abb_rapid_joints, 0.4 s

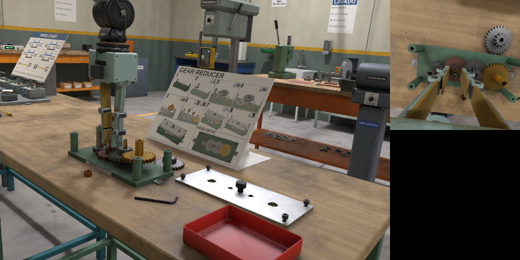R joints 7 28 125 0 27 -7, 620 -73 77, 0 0 -100, 0 -100 0, 33. Torso joints 81. Base. Camera 37 -883 356, 74 63 -24, 66 -75 7
MoveAbsJ [7.0,27.6,125.4,0.1,26.9,-7.3], vmax, fine, tool0;
g_MoveTo 32.9;
Set_torso [81.1];
Set_base [0.0,0.0,0.0];

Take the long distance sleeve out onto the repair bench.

MoveAbsJ [7.0,27.6,125.5,0.0,26.9,-7.3], vmax, fine, tool0;
g_MoveTo 0.0;
Set_base [-0.1,-0.1,0.0];
